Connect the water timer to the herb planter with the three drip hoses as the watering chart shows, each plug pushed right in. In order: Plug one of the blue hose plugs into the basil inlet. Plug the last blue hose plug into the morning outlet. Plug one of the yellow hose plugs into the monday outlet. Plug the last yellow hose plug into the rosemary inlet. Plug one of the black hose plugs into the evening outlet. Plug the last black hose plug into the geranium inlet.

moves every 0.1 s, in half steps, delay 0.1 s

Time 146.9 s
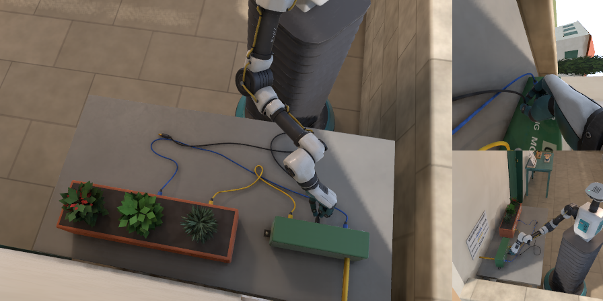C569 R563811309489581442598500480000t517537624i516555624m506544570r490541562l478540556e512765412

R494494478
R498496483t497507498i501494498r500500499l501500499
R498494487t498508498i501493498m500500499
Rt498509497i501492497m500500498r500500498l500500499
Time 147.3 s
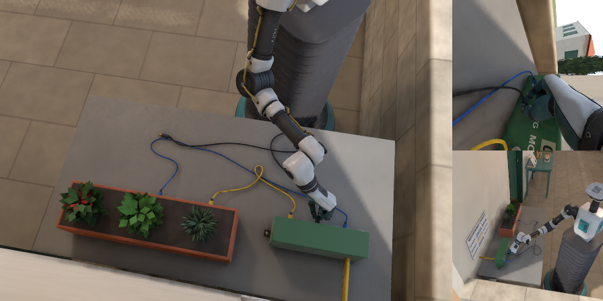C569 R562810307489581443598500480000t518537624i516555624m506544569r490541561l479540556e513764410

R495496494t498510497i501491497l500500499
Rt499512496i502489496m500500498r500501498l500500498
R497494495
R502496499t499513495i502487495m500500498r500501498l500501499
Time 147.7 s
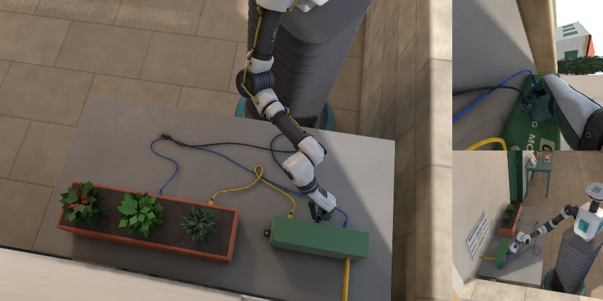C569 R562810306489581442598500481000t518537624i517555625m506544567r490542559l479540554e512764409

R505498506t499514495i502486495m500501498l500501499
R505498511t499515494i502485494m500501498r499501498l500501499
R506498513t499514495i502487495m500501498l500501499
Rt500512496i502488496m500500498
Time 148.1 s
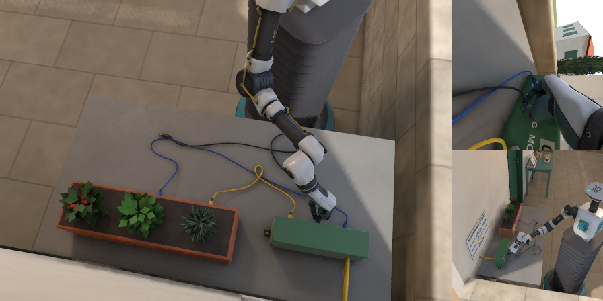C569 R562810307488580442598500480000t516538624i516555625m506545565r490543557l478541552e512765410

Rt501513495i503486494r500500499l500500499
Rt501515494i503484493
Rt501516494i503483493
hold
Rt501514495i503485494m500500501
Rt500503498i501496497m500498503r500499502l501500501
Rt500491501i499508500m500497507r500498507l501499504
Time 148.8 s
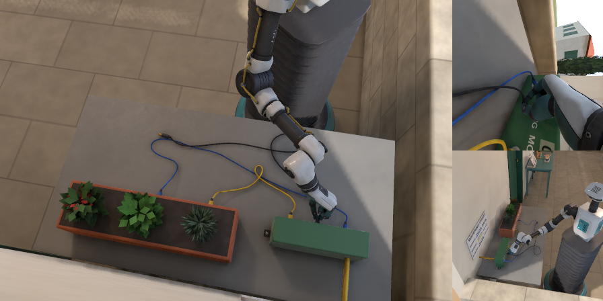C569 R562810307488580442598500480000t516539623i516555625m506545563r490543556l478542551e512765411

Rt499487501i498512500m500499509r500498506l501498505
Rt500487501i498513501m500501507
Rt500493500i499507500r500500502
Rt500498500i500501500m500501502r500500502l500500502
